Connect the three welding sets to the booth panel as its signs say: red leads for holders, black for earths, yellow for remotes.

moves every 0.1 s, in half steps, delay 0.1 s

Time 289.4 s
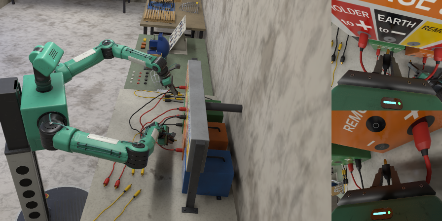C535 R527817619551572546496556417022e481746508 L530761664551586498496500400022e420717712

hold
hold
hold
hold
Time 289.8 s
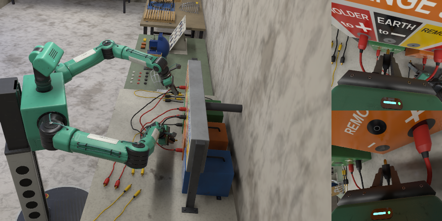C535 R527817619551572546497556417022e481746508 L530761664551586498496500400022e421717711

R498500501 L496498502
R496500502
hold
hold
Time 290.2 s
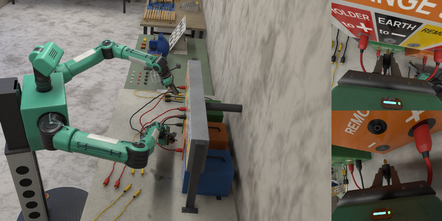C535 R527817619551572546497556417022e481746508 L530761665551586498496500400022e421717712

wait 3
R505496497502500499500
R512492493503502496500 L500500500
R518488490 L512506498
R516490491 L523510497499500503500
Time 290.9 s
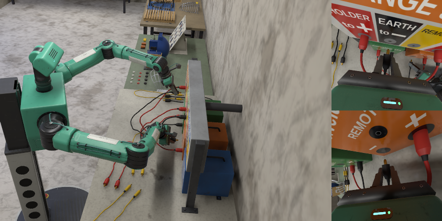C535 R529816618553571547497557418022e481746507 L531761665551586498496500400022e421717711

R518494495502500499500 L525508496
R519498497 L521502498
R518500499 L517500498
R518500499 L516500500
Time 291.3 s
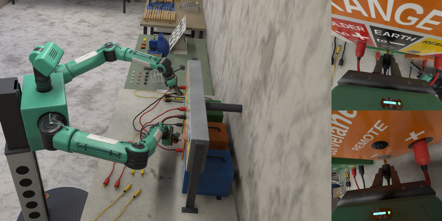C535 R534815617553570547497557418022e481745507 L537762664550586497496499400022e425719706

R518500499 L518500499
R520500498e502492508 L517500498
R513500500 L513500500
R507500501
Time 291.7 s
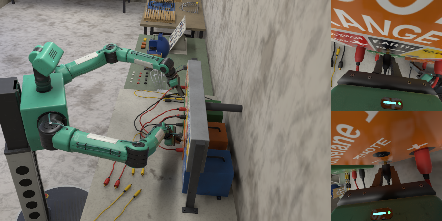C535 R537815617552571547497557418022e481744508 L539762664550587497496499400022e427720703

hold
L504500500501500497500
hold
R507500501
R513500500 L511500499
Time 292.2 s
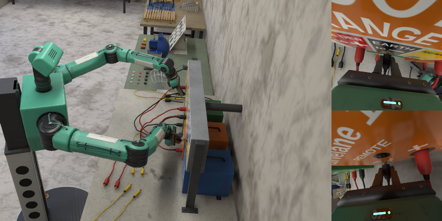C535 R537815617552571547497557418022e481744508 L539762664550587498496500400022e427720703

R521500500 L520500498
R527500499 L527500499
R530500500 L529502498
R525500500 L524500498
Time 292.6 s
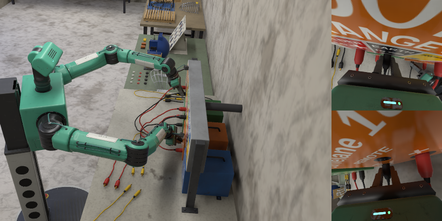C535 R538815617551572547496557418022e481744509 L541762664549587498496500400022e429721701

R523500501 L522500499
R510500501 L507500501e493492508
R496500502 L496500500e485488519
R494500501 L493500499
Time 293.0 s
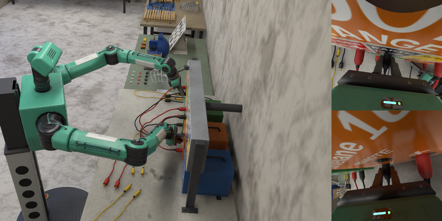C535 R538815617551572547496557418022e481744508 L541762664550587498496500400022e428720702

L493500499
hold
hold
hold
